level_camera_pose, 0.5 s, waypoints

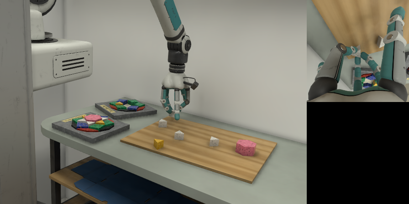R 101 358 1170, 0 100 0, -97 0 26, 15, tips 0 -15 145, 103 -34 138, 9 11 146, -10 13 146, -104 -34 136. Base. Camera 416, 2 27 96, 100 -7 0
R525589543500600500403500526015t500500500i500500500m500500500r500500500l500500500 B500500500

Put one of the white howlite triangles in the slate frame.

R504582557500600500405500532000t500510494i498501502m493491494r507491494l512504507
